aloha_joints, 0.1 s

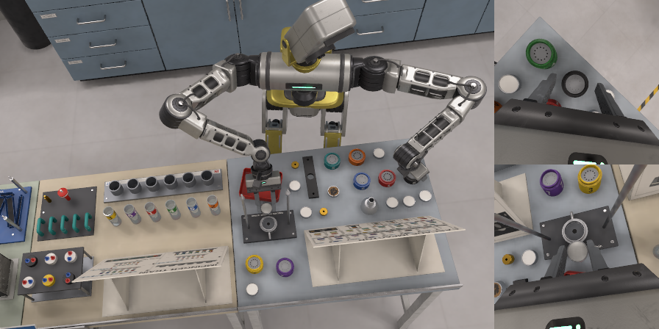R joints 114 34 -126 126 -127 57 95, 449 -106 66, 56 11 -82, 18 -98 0, 39. L joints 100 80 -109 126 85 -107 -3, 274 386 56, -28 32 -91, 76 65 0, 74. Torso joints 310. Base. Camera 1126 25 1625, -47 -12 -88, -10 99 -8
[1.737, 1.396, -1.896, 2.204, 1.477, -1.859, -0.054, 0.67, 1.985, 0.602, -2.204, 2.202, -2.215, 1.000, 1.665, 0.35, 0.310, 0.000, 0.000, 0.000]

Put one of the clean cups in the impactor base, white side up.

[1.714, 1.386, -1.907, 2.197, 1.459, -1.839, -0.048, 0.67, 1.968, 0.567, -2.190, 2.107, -2.174, 0.978, 1.608, 0.26, 0.310, 0.000, 0.000, 0.000]
